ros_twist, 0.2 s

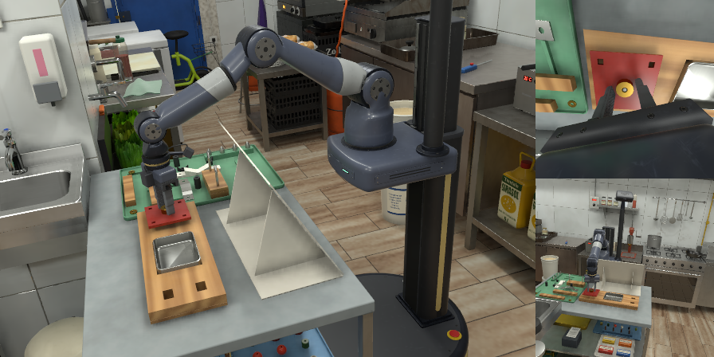R 687 77 930, 0 0 -100, -37 93 0, 39. Base. Camera 713 1295 1556, -22 -87 -43, -95 28 -8

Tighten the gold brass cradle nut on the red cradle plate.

twist: {linear: {x: -0.003, y: -0.004, z: 0.000}, angular: {x: 0.00, y: 0.00, z: 2.00}}
gripper: {position: 0.039}
cmd_vel: {linear: {x: 0.000, y: 0.000}, angular: {z: 0.00}}
